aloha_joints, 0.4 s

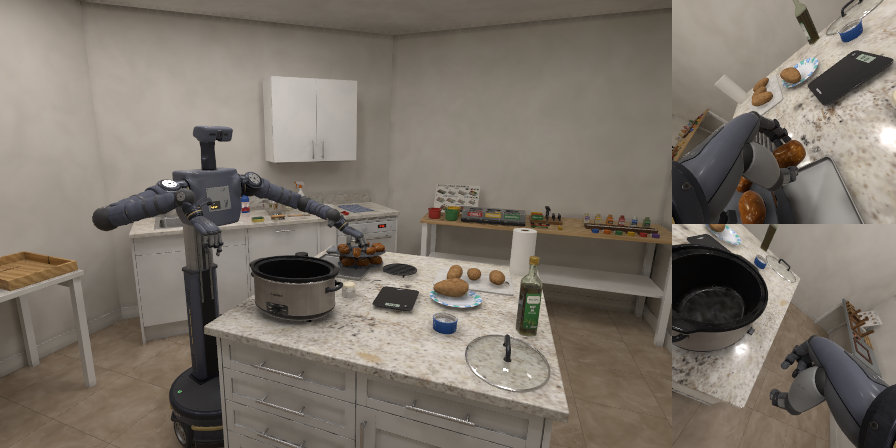R joints 64 69 -53 117 69 -73 30, 520 -291 288, 0 -1 -100, 97 26 0, 22, tips 15 21 124, 15 73 126, 7 43 74, -10 40 66, -21 39 59. L joints 40 59 -45 89 31 -57 55, 628 449 138, 16 6 -98, -91 -38 -17, 34, tips 15 -22 124, 24 -70 126, 6 -71 126, -10 -43 56, -22 -42 51. Torso joints 864. Base. Camera 1795 -1041 715, -64 73 -22, 75 66 0
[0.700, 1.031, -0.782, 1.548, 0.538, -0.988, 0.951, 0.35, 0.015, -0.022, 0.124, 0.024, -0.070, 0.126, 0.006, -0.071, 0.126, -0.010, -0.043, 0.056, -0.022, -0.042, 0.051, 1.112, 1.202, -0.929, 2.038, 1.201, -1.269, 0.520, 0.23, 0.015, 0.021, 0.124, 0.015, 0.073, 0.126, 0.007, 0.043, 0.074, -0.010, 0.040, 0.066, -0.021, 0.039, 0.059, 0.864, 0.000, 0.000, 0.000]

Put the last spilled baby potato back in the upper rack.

[0.745, 1.112, -0.570, 1.227, 1.309, -0.991, 0.194, 0.20, 0.017, -0.039, 0.120, 0.023, -0.060, 0.123, 0.006, -0.062, 0.123, -0.010, -0.044, 0.055, -0.022, -0.042, 0.051, 1.112, 1.200, -0.930, 2.035, 1.200, -1.269, 0.519, 0.23, 0.015, 0.021, 0.124, 0.015, 0.073, 0.126, 0.007, 0.043, 0.075, -0.010, 0.040, 0.066, -0.022, 0.039, 0.059, 0.864, 0.000, 0.000, 0.000]
